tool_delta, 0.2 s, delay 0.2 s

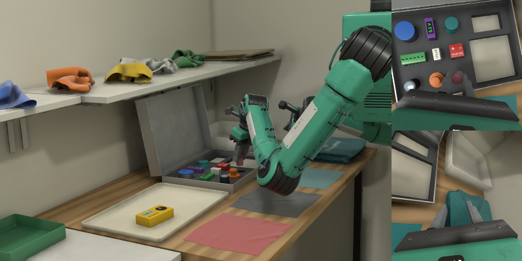R 324 479 2053, -35 59 73, 26 -69 68, 49. L 132 511 1868, -25 93 28, 75 0 66, 24. Base. Camera 585, -1 21 98, 100 4 0

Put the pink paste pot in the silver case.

R500500500 L494513521500500500494 B500500500
